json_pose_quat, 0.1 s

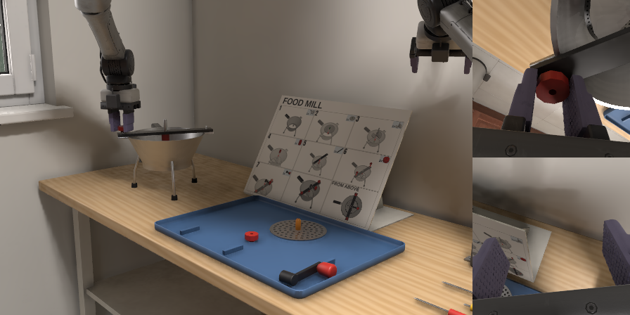R 385 -132 377, 72 -1 -70, -1 -100 0, 94. L 369 676 191, 0 -1 -100, 6 -100 1, 29. Base. Camera -881 -168 447, 90 37 -23, 37 -93 0
{"right": {"position": [0.385, -0.132, 0.377], "rotation": [0.003, 0.921, -0.003, 0.390], "gripper": 0.094}, "left": {"position": [0.369, 0.676, 0.191], "rotation": [0.004, 1.000, 0.029, 0.001], "gripper": 0.029}, "base": [0.000, 0.000, 0.000]}

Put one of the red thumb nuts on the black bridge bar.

{"left": {"position": [0.369, 0.678, 0.190], "rotation": [0.004, 0.990, -0.141, 0.000], "gripper": 0.000}}
